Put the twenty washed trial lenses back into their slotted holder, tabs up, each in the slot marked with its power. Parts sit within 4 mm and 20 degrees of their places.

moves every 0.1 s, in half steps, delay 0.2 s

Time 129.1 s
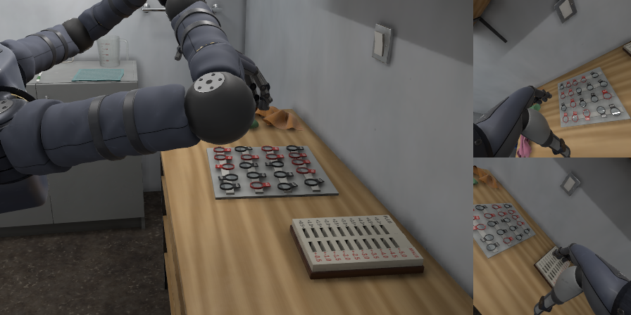C525 R503585501500600500589500545096t515488623i521606624m504606625r487607622l472604602e499559413 L479578590500600500411500455096t515512623i521394624m504394625r487393622l472396602e394572608

hold
B500500503
B500500510
B500500520
L497500503 B500500530
B500500540
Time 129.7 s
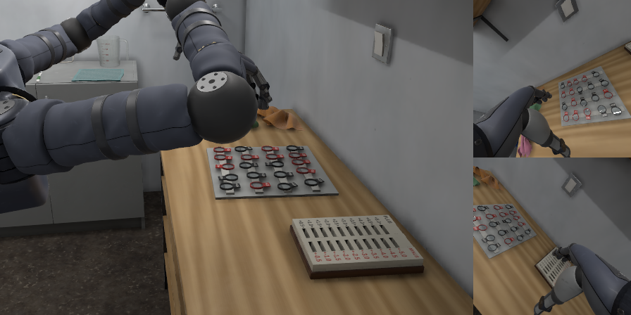C525 R502585505500600500587500549096t515488623i521606624m504606625r487607622l472604602e500559417 L475578594500600500413500451096t515512623i521394624m504394625r487393622l472396602e391571608

R497500503 B500500549
B500500556
R499500501 L497500500 B500500563
R499498501 B500500569
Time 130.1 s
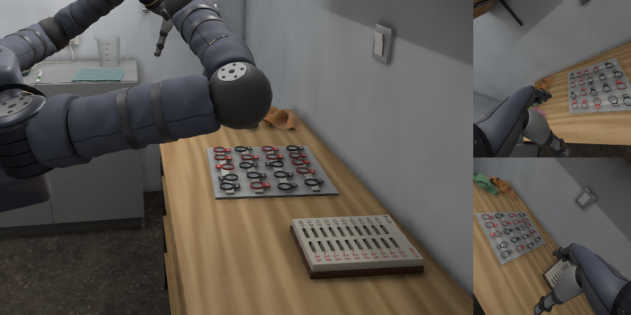C525 R496585521500600500580500559096t515488623i521606624m504606625r487607622l472604602e507559434 L458578605500600500420500441096t515512623i521394624m504394625r487393622l472396602e371572609

B500500574
L499500501 B500500577
B500500580
R500500500 B500500582
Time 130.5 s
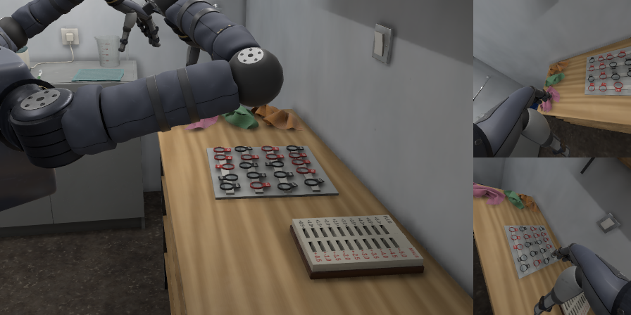C525 R480585549500600500563500577096t515488623i521606624m504606625r487607622l472604602e512558463 L422578621500600500437500423096t515512623i521394624m504394625r487393622l472396602e342572604

L499498499 B500500582
B500500580
R499500499 B500500578
B500500574
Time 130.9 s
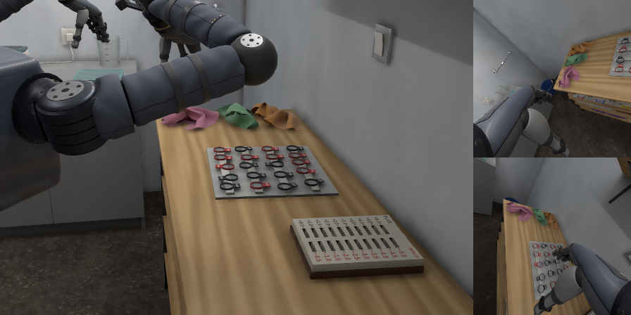C525 R462585569500600500546500589096t515488623i521606624m504606625r487607622l472604602e510558495 L390578627500600500454500411096t515512623i521394624m504394625r487393622l472396602e311572591

B500500569
L501500499 B500500563
B500500556
B500500548
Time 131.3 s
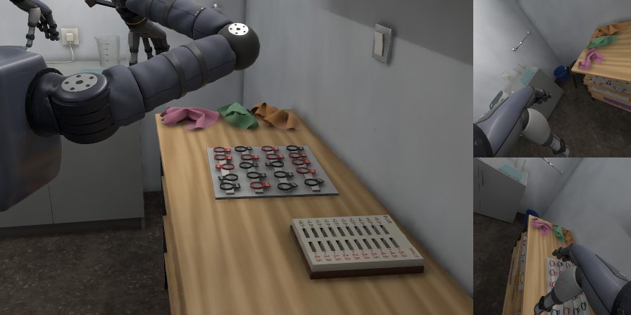C525 R439585584500600500526500597096t515488623i521606624m504606625r487607622l472604602e502558522 L357578626500600500474500403096t515512623i521394624m504394625r487393622l472396602e287572574

L503500500 B500500539
R504500499 B500500530
B500500520
L503498500 B500500510
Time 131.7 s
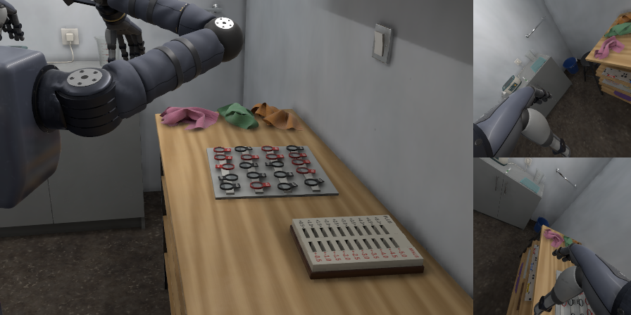C525 R425585590500600500514500599096t515488623i521606624m504606625r487607622l472604602e495558537 L338578622500600500486500401096t515512623i521394624m504394625r487393622l472396602e275572562

L506498500 B504500503
B513500500
R503500503 B527500499
B540500499
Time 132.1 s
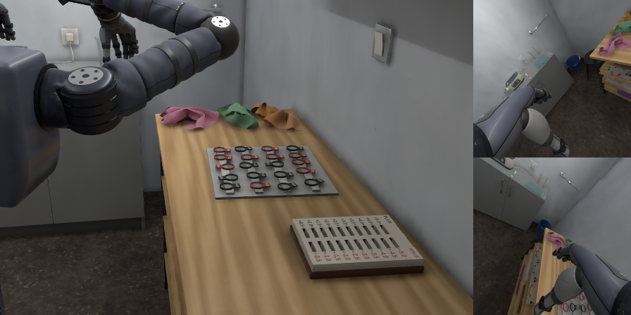C525 R423584592500600500512500599096t515488623i521606624m504606625r487607622l472604602e494559541 L336578622500600500488500401096t515512623i521394624m504394625r487393622l472396602e274571562

B550500500
L500506508 B557500500
R500502500 B562500500
B564500500
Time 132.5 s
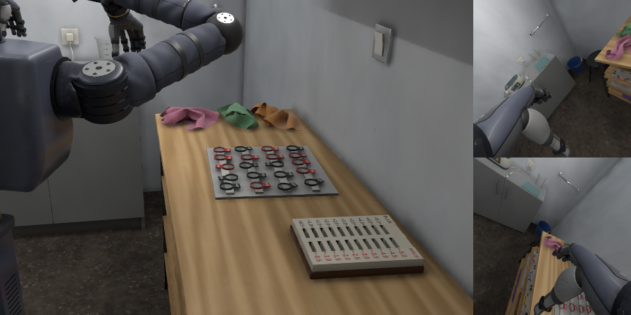C525 R426585613500600500512500599096t515488623i521606624m504606625r487607622l472604602e497559561 L339578643500600500488500401096t515512623i521394624m504394625r487393622l472396602e277572583

B562500500
B557500500
B549500500
B538500501
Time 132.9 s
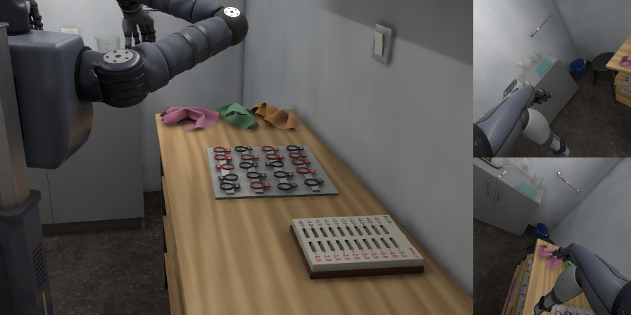C525 R430585643500600500512500599096t515488623i521606624m504606625r487607622l472604602e500559587 L342579673500600500488500401096t515512623i521394624m504394625r487393622l472396602e280572609

B526500500
B513500500
B503500498
L499496493 B499500494
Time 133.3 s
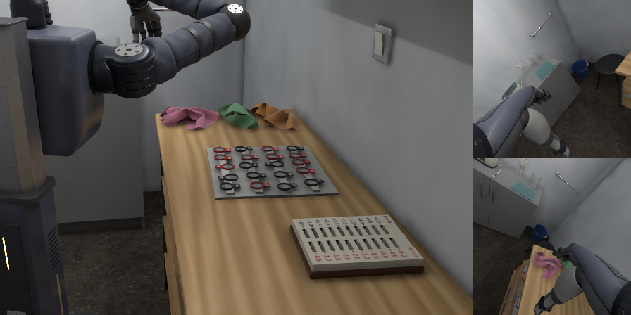C525 R431585652500600500512500599096t515488623i521606624m504606625r487607622l472604602e501559600 L343579683500600499488499401096t515512623i521394624m504394625r487393622l472396602e281572621

B499500487
R501500501 B500500479
R504502504 L504502504 B500500473
B500500467
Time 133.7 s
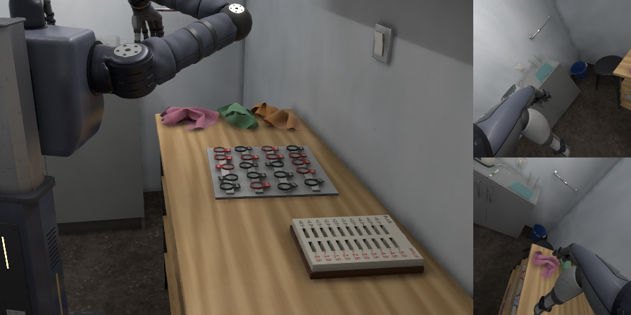C525 R436585649500600500516500599096t515488623i521606624m504606625r487607622l472604602e503559595 L350578683500600500484500401096t515512623i521394624m504394625r487393622l472396602e284572624

B500500462
B500500456
B500500451
L503500500 B500500446
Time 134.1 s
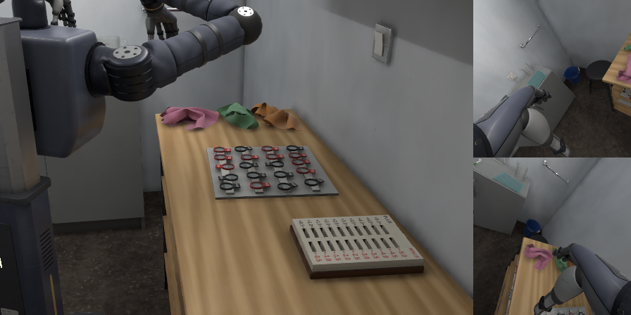C525 R450585642500600500528500596096t515488623i521606624m504606625r487607622l472604602e510559582 L368578686500600500472500404096t515512623i521394624m504394625r487393622l472396602e296572635

R501500499 B500500441
B500500437
B500500433
R501498499 B500500429
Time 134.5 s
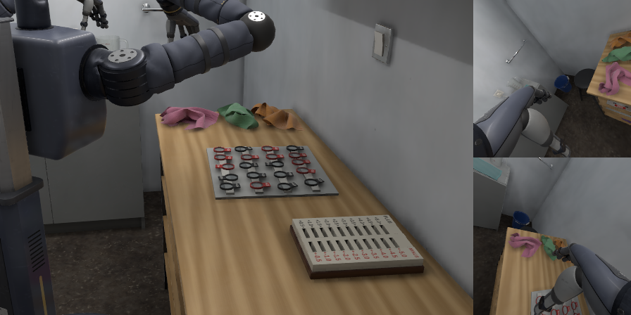C525 R466585631500600500543500590096t515488623i521606624m504606625r487607622l472604602e517559559 L393578687500600500457500410096t515512623i521394624m504394625r487393622l472396602e315572649

L500500500 B500500425
R501500499 B500500422
L501500499 B500500419
B500500417
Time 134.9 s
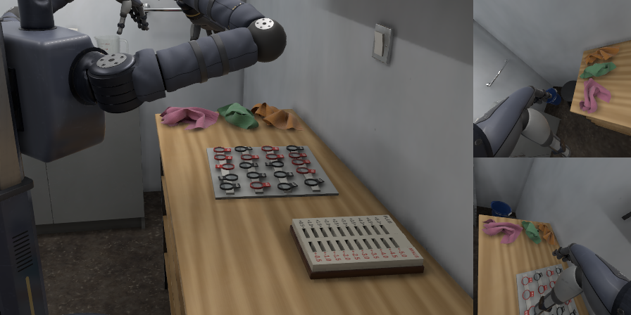C525 R486585611500600500562500579096t515488623i521606624m504606625r487607622l472604602e520559530 L427578682500600500438500421096t515512623i521394624m504394625r487393622l472396602e343571662

B500500416
B500500415
B500500414
B500500413
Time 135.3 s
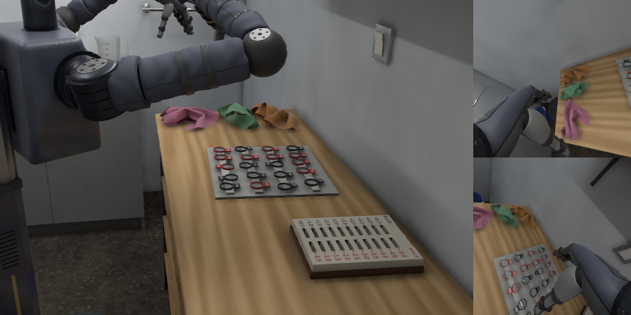C525 R503585583500600500579500561096t515488623i521606624m504606625r487607622l472604602e515559497 L463579667500600500421500439096t515512623i521394624m504394625r487393622l472396602e377572669

B500500413
B500500414
B500500416
B500500418
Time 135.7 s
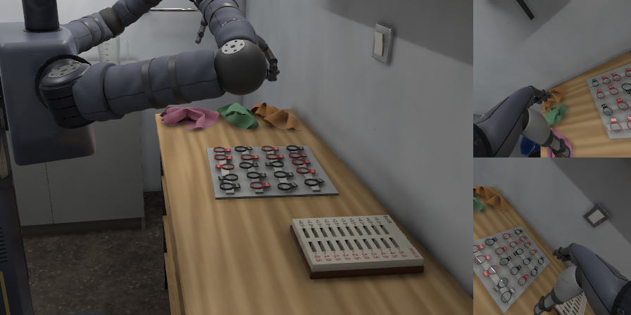C525 R513585548500600500593500536096t515488623i521606624m504606625r487607622l472604602e501559465 L499579639500600500407500464096t515512623i521394624m504394625r487393622l472396602e412572667

B500500420
B500500422
B500500425
B500500429
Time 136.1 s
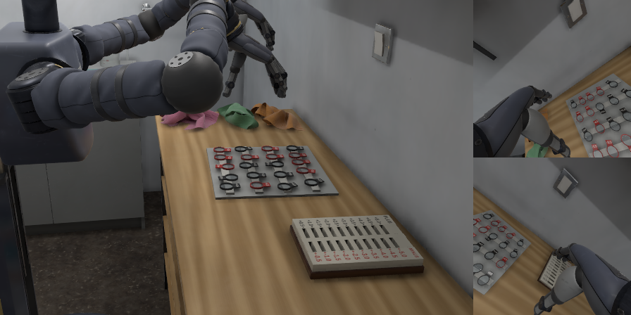C525 R513585517500600500599500512096t515488623i521606624m504606625r487607622l472604602e482559439 L521578610500600500401500488096t515512623i521394624m504394625r487393622l472396602e444572657

B500500433
B500500437
B500500441
B500500446
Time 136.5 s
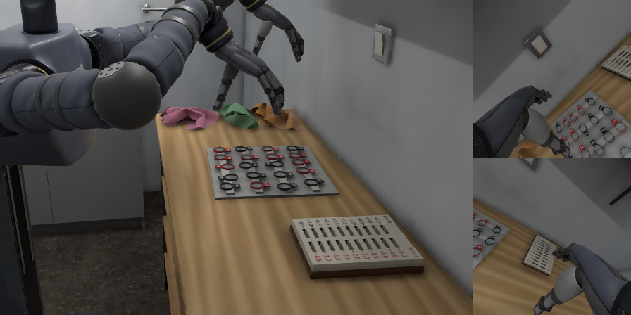C525 R508585495500600500600500495096t515488623i521606624m504606625r487607622l472604602e461559422 L533578585500600500400500505096t515512623i521394624m504394625r487393622l472396602e468572642

B500500452
R500500503 B500500457
L500500503 B500500463
B500500468
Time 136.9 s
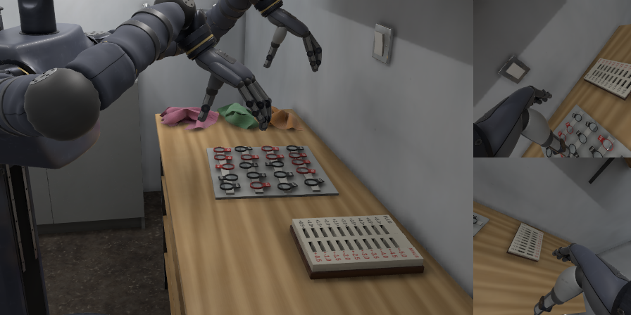C525 R501585478500600500598500480096t515488623i521606624m504606625r487607622l472604602e444559412 L539578562500600500402500520096t515512623i521394624m504394625r487393622l472396602e484572629

L500500503 B500500475
B500500481
B500500487
R500498503 L499500504
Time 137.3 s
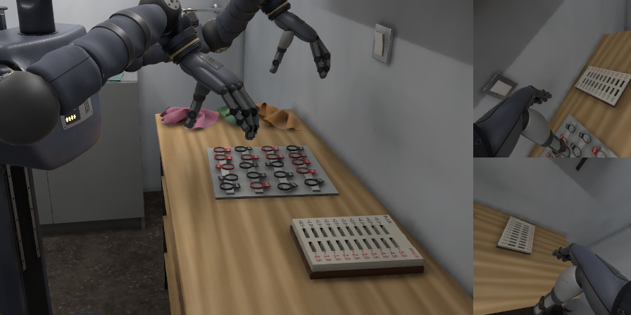C525 R496585468500600500596500472096t515488623i521606624m504606625r487607622l472604602e434559408 L541578549500600500404500528096t515512623i521394624m504394625r487393622l472396602e491572621

hold
R501500501
hold
hold
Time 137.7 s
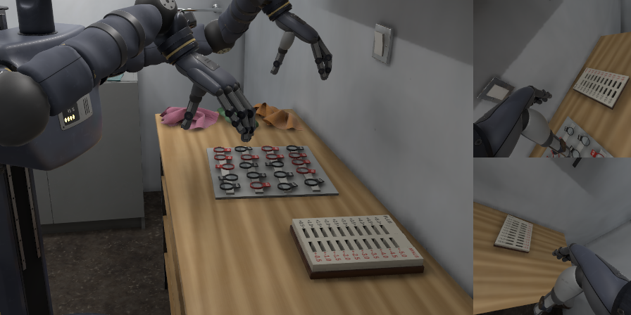C525 R496585468500600500596500471096t515488623i521606624m504606625r487607622l472604602e433559407 L541578549500600500404500529096t515512623i521394624m504394625r487393622l472396602e492572620

hold
hold
Li499500500m500508500r500503501
Li497500500m500530494r500525500l501510505
Li495500500m501553474r501555484l504540505
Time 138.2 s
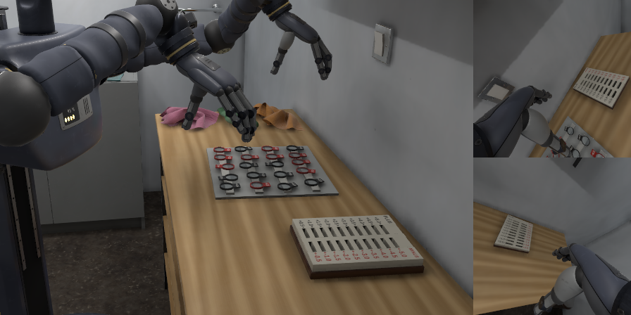C525 R496585468500600500596500471096t515488623i521606624m504606625r487607622l472604602e433559407 L541578549500600500404500529096t515512623i521394624m504394625r487393622l472396602e492572620

Li495500500m502550454r502558458l507562483
Lm502529458r502537446l506551456
Lm501509476r501512463l503523457
Ll500502475
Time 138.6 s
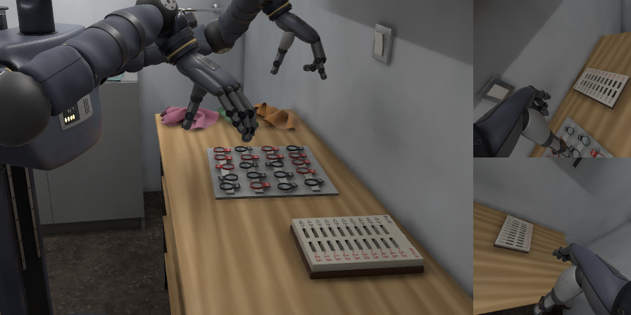C525 R496585468500600500596500471096t515488623i521606624m504606625r487607622l472604602e433559407 L541578549500600500404500529073t515512623i516395624m505453589r489456592l477451597e492572620

Lm500500498r500499497l500499494
Lr500499499l501500498
Ll501500498
hold
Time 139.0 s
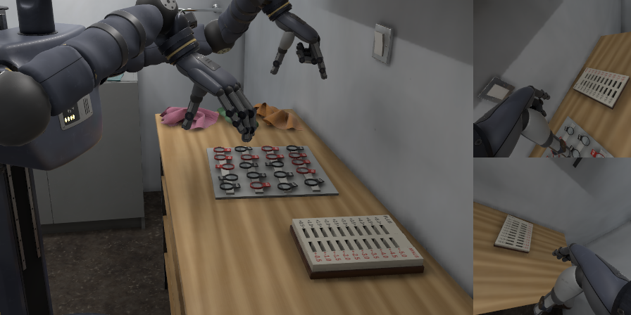C525 R496585468500600500596500471096t515488623i521606624m504606625r487607622l472604602e433559407 L541578549500600500404500529072t515512623i515395624m506456575r490459566l479461560e492572620

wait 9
L500508511500506500500t500498501i500506502
L503520525500514500500t500490502i500516502
L507534544500522500500t500488501i500516501
L508544559499530499500t500487501i500511500
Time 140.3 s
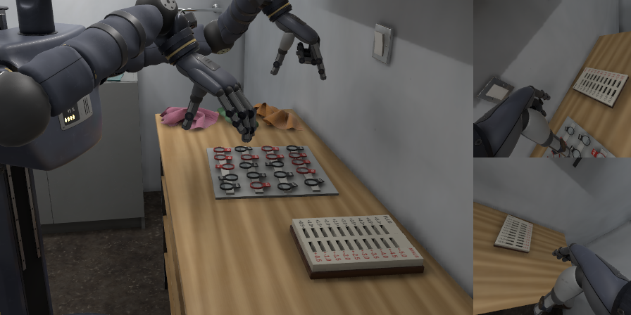C525 R496585468500600500596500471096t515488623i521606624m504606625r487607622l472604602e433559407 L541581552500600500407500535061t515507624i515406626m506456575r490459566l479461560e490573623

L510550566499534499500i500510499
L510552566499536499500i500512500
L508552565500536500500t500497498i500512500
L508552565500536500500t500493499i500512500
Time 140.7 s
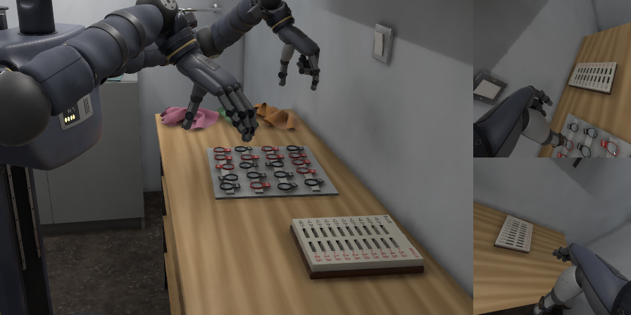C525 R496585468500600500596500471096t515488623i521606624m504606625r487607622l472604602e433559407 L543591565501600499417501555043t515496625i515419625m506456575r490459566l479461560e481580636

L510550564499534499500t500490500i500505500
L511552565499534499500t500489500i500505500
L510552566500536500500t500489500
L508552565500536500500t500490500
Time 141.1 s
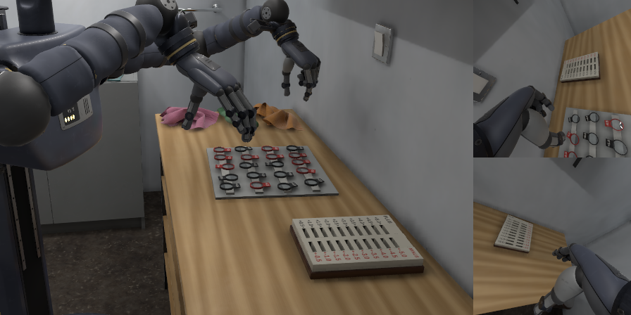C525 R496585468500600500596500471096t515488623i521606624m504606625r487607622l472604602e433559407 L545602579501600499433502575029t515486625i515429625m506456575r490459566l479461560e473584644

L510552564500536500500t500498499i500504499m500500499r500500499l500499499
L510552564500536500500t500496499i501508498m500500497r500500497l500500497
L510550566499536499500t499500500i500501500m499500500r501500500l500500499
L508550565499534499500t500495500i500502500m500500499r501500500e503508497
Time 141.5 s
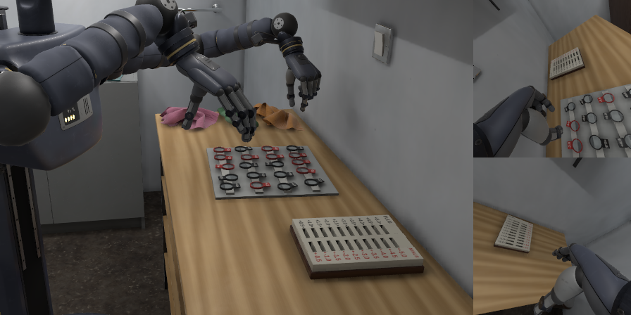C525 R496585468500600500596500471096t515488623i521606624m504606625r487607622l472604602e433559407 L547613593500600498456502590018t515479624i516434625m506456573r490459565l479461559e469587646

L508544554500530500500t500493499i500503499m500500497r500500497l501499498e508506492
L507534541501524499500t500498500i499497500m500500501r500500501l500500501
L504522527501516499500i499495501
L501512516500510500500m500500502r500500502
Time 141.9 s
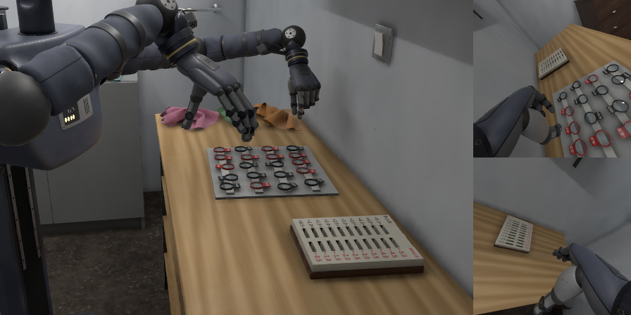C525 R496585468500600500596500471096t515488623i521606624m504606625r487607622l472604602e433559407 L549623605501600497476503597012t515473624i516436624m506457571r490460564l479461558e471588645

L499504507m500500501
hold
L500500500
hold
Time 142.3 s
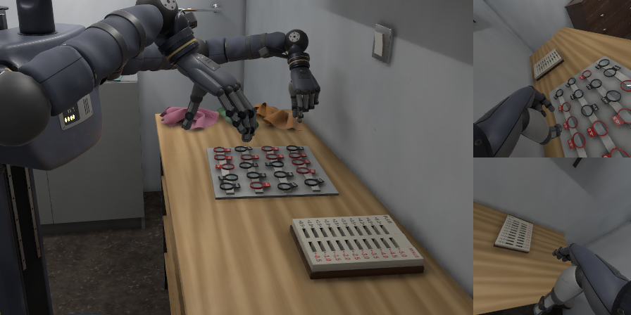C525 R496585468500600500596500471096t515488623i521606624m504606625r487607622l472604602e433559407 L549624607500600497481503598016t515475624i515431625m506457574r490460566l478461560e471589644

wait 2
L487510501500502506500
L470526504499502513500
L449550508497504520500
L432568511497506528500
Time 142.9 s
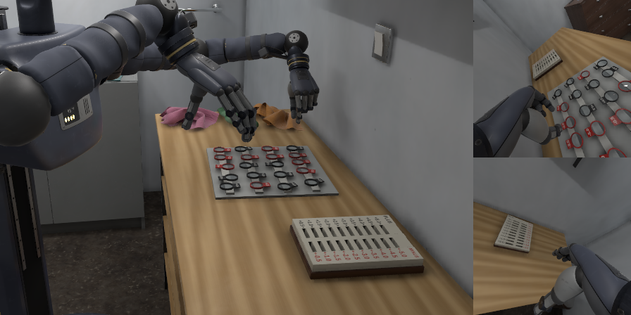C525 R496585468500600500596500471096t515488623i521606624m504606625r487607622l472604602e433559407 L546627607496600497481503598016t515475624i515431625m506457574r490460566l478461560e471590645

L424576511496508533500
L425574510496508533500
L436566507496506527500
L453552504497504520500
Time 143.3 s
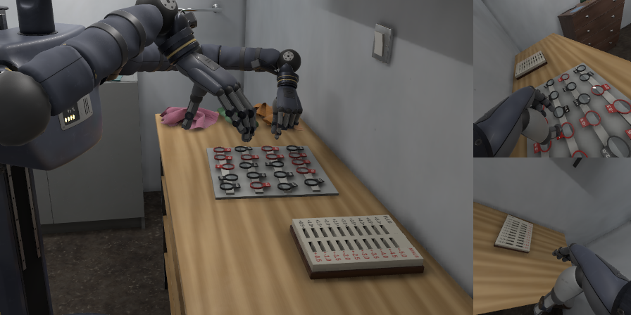C525 R496585468500600500596500471096t515488623i521606624m504606625r487607622l472604602e433559407 L528644609472596494487502599016t515475624i515431625m506457574r490460566l478461560e466593648

L470536504499502513500
L483524503500502508500
hold
hold
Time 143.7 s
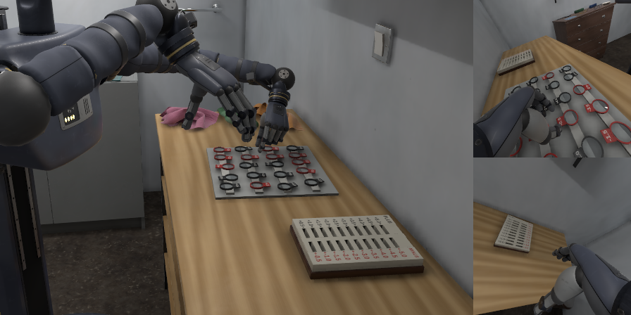C525 R496585468500600500596500471096t515488623i521606624m504606625r487607622l472604602e433559407 L522651610464593494488502599016t515475624i515431625m506457574r490460566l478461560e464595648

L500500500
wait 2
L499518499499498501500
L499536499
L500534500499498501500
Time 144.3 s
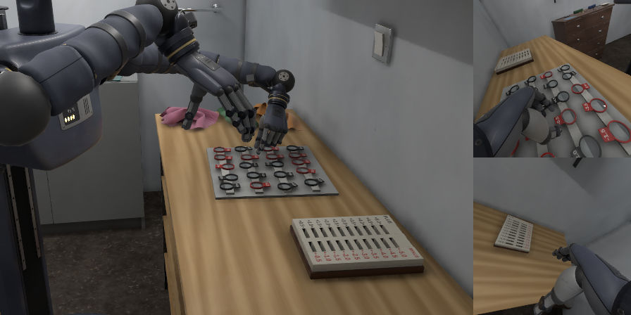C525 R496585468500600500596500471096t515488623i521606624m504606625r487607622l472604602e433559407 L522652610463593494488502599016t515475624i515431625m506457574r490460566l478461560e464595648

L500518500t500496500i500504500e506500497
L500506500t500495500i500505500
L500500500500500497500i500505500
Lt500496500i500504500
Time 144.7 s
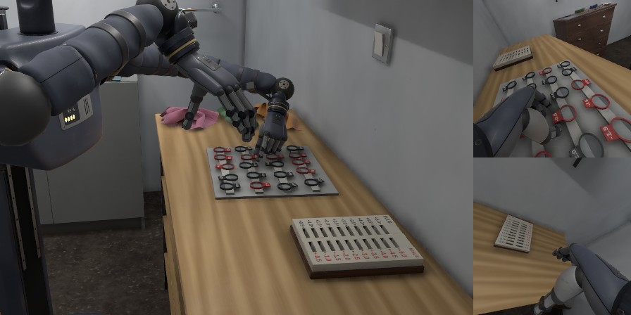C525 R496585468500600500596500471096t515488623i521606624m504606625r487607622l472604602e433558407 L522657610462592493487503599012t515472624i515434626m506457574r490460566l478461560e465596647

Lt500497499i500505499m500500499l501500499
Lt500494499i501508498m500500497r500500497l501500497
Li501507498
L500492497t500493498i501507498m500500497r500500497l501500497
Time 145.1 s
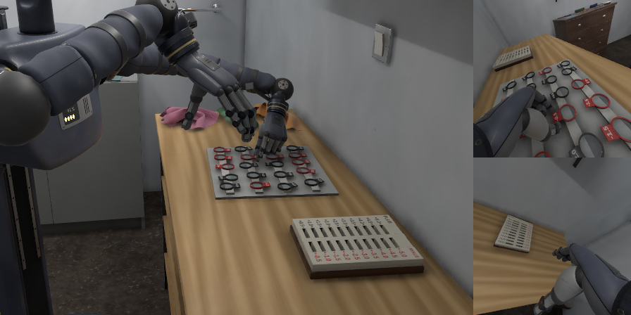C525 R496585468500600500596500471096t515488623i521606624m504606625r487607622l472604602e433559407 L522658610463593493487503599009t515470624i515436626m506457574r490460566l479461559e465596648

L501482490500500497500m500500497r500500497l501500497
L506474472501500493500t501492498m500500497
L510468451501500490500m500500497r500500497l500499498
L514466426503500486500
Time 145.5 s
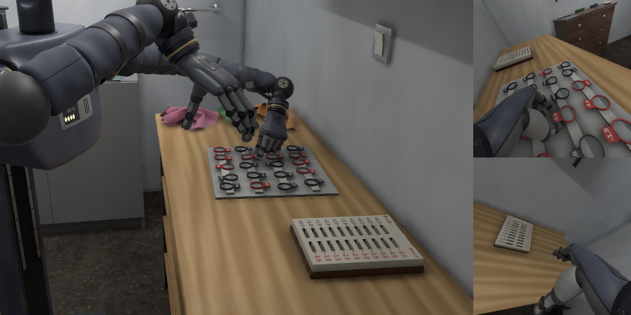C525 R496585468500600500596500471096t515488623i521606624m504606625r487607622l472604602e433559407 L522655608465593493487503599008t515470624i515437625m506456570r491460561l480461555e464595648

L518466408501500482500m500500497r499499498l500499499
L520470398501500479500
L521474397501500479500t501493498m500499498l500499499
L521476397501500479500r500499499
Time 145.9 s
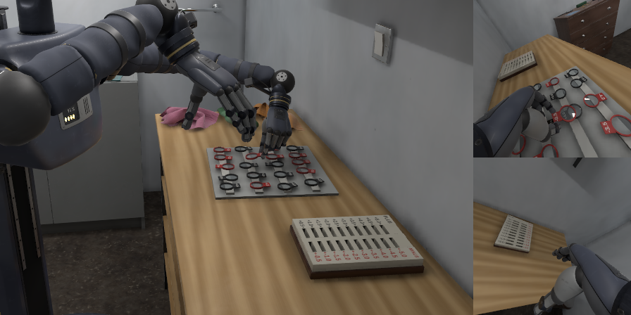C525 R496585468500600500596500471096t515488623i521606624m504606625r487607622l472604602e433559407 L526648592476597495487502599008t515470624i515437625m506456566r490459559l479460553e466595647

L521478397501500479500e534506472
L523480395501500479500
L523482395501498479500
L520484395501498479500
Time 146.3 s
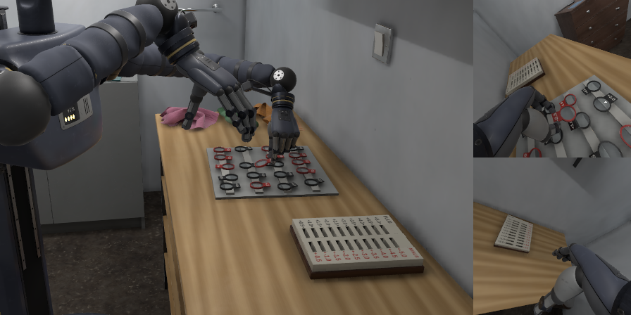C525 R496585468500600500596500471096t515488623i521606624m504606625r487607622l472604602e433559407 L532643567493600497488502599008t515470624i515437625m506455565r490458558l479459553e474597640

L520486395503500477500
L521488397503500477500
L523486395501500479500
L521488394501500479500e542500435
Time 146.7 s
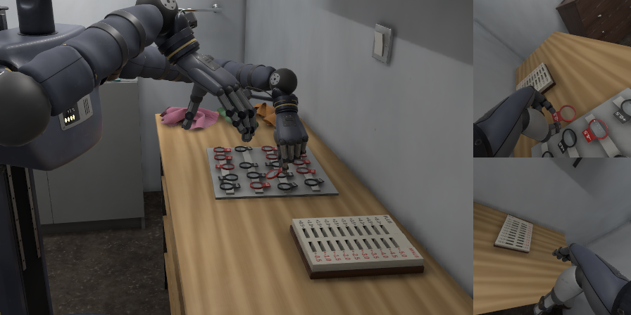C525 R496585468500600500596500471096t515488623i521606624m504606625r487607622l472604602e433559407 L537640547507600499488502599008t515470624i515437625m506455565r490458558l479459553e483600629

L521490394503500477500
L521490397503500477500
L521492397501500479500
L521494397501500479500
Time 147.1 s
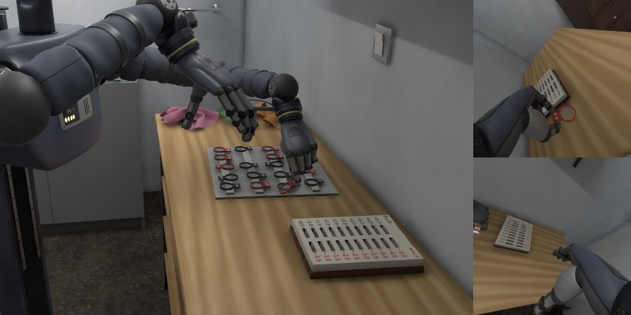C525 R496585468500600500596500471096t515488623i521606624m504606625r487607622l472604602e433559407 L543638524522597501488502599008t515470624i515437625m506455565r490458558l479459553e492600613

L521496394503498477500
L521496394503498477500
L520500398503500477500
L518504414503500480500
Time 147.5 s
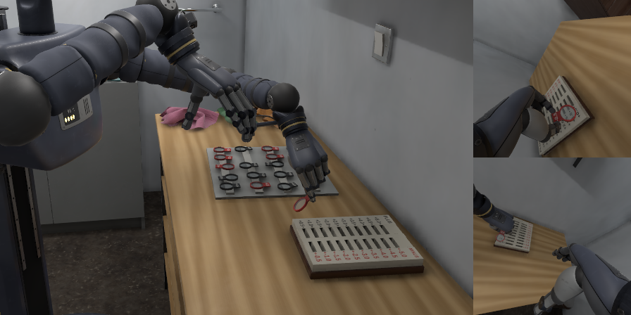C525 R496585468500600500596500471096t515488623i521606624m504606625r487607622l472604602e433559407 L548636502537593503488502599008t515470624i515437625m506455565r490458558l479459553e498601594

L516506434501500484500
L510508459499500490500
L506510477500500494500
L503508492500500497500
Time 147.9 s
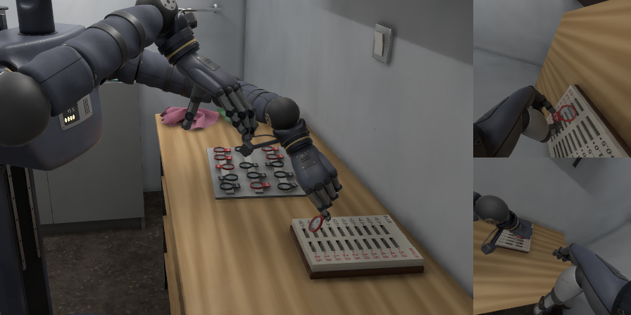C525 R496585468500600500596500471096t515488623i521606624m504606625r487607622l472604602e433559407 L552637484549587504488502599008t515470624i515437625m506455565r490458558l479459553e499601579

hold
hold
hold
hold
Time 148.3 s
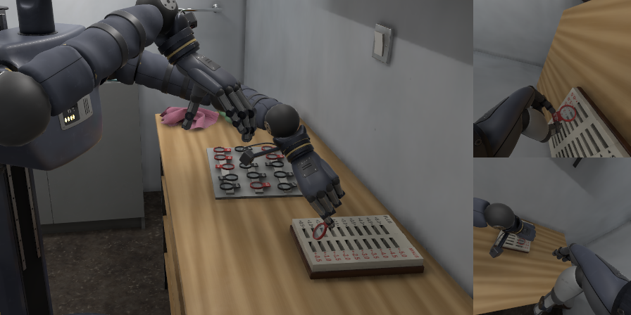C525 R496585468500600500596500471096t515488623i521606624m504606625r487607622l472604602e433559407 L553638482550586504488502599008t515470624i515437625m506455565r490458558l479459553e499602578

L500520503
L500540503
L500536503
L497518500
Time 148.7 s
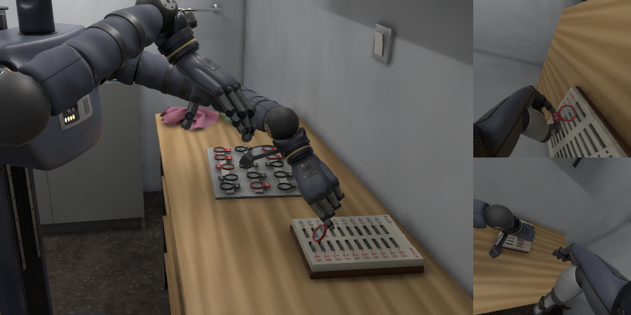C525 R496585468500600500596500471096t515488623i521606624m504606625r487607622l472604602e433559407 L553643483550587504488502599008t515470624i515437625m506455565r490458558l479459553e498604578

L494506500e501496501
L490502499
L487496499
L483496497
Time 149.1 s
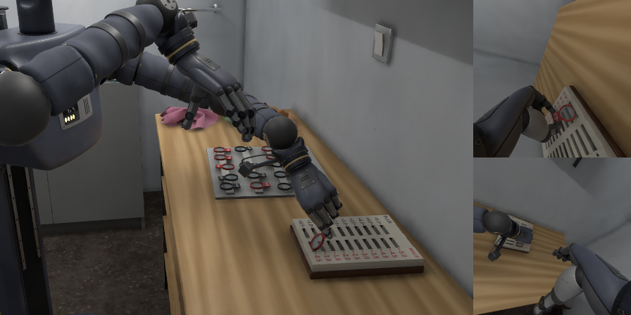C525 R496585468500600500596500471096t515488623i521606624m504606625r487607622l472604602e433558407 L552645483550586504488502599008t515470624i515437625m506455565r490458558l479459553e498604579

L480498497
L480502497t501495499i501505499
L482504499t500498500i500502500
L483508497t500501500i500499500
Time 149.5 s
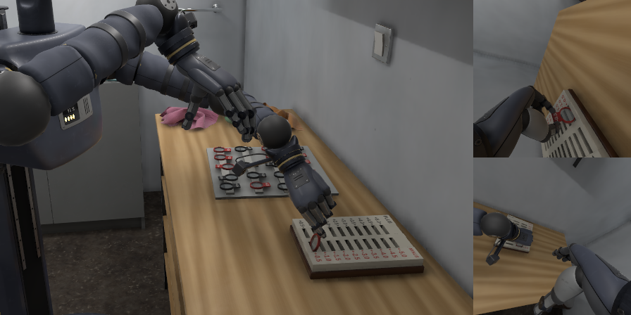C525 R496585468500600500596500471096t515488623i521606624m504606625r487607622l472604602e433559407 L548644482550586504488502599009t515470624i515437625m506455565r490458558l479459553e498605580

L490506499t500502500i500498500
Lt500503500i500497500
Lt500504500i500497500
Lt500503500i500497500m500500502r500500502l500500502
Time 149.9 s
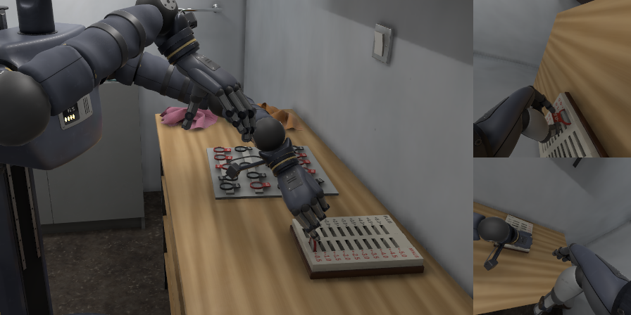C525 R496585468500600500596500471096t515488623i521606624m504606625r487607622l472604602e433558407 L546645482550586504488502599013t515473624i515434626m506455565r490458558l479459553e497606580

Lm500501505
L499496501m500500504r500503504l501502503
L497482506m500499504r500502504l501502503
L493466513499500504500t500501500m500499503l500501503
